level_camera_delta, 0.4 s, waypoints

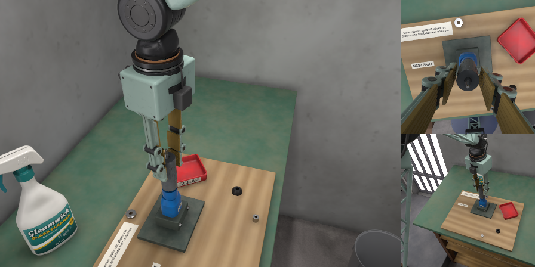R -76 497 525, 0 100 0, 54 0 84, 45. Camera 727, 0 62 78, 100 0 0

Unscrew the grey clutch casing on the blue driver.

R500500500500448500481
